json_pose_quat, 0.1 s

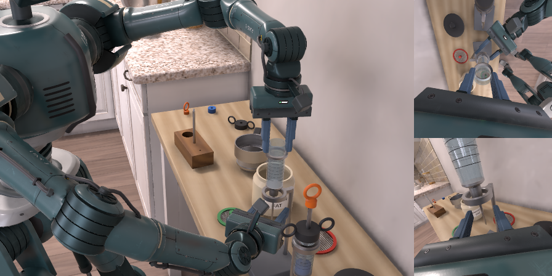R 543 53 164, 17 98 -14, 99 -17 0, 46. L 542 52 328, 0 0 -100, -92 -39 0, 35. Base. Camera 687 -806 847, -28 82 -51, 95 32 0
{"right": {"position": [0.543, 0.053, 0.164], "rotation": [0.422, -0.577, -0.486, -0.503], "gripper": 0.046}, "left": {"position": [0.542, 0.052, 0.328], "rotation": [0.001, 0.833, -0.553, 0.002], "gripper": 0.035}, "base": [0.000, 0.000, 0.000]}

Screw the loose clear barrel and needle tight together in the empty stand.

{"right": {"position": [0.543, 0.054, 0.164]}, "left": {"position": [0.542, 0.052, 0.308], "rotation": [0.001, 0.833, -0.554, 0.004], "gripper": 0.025}}
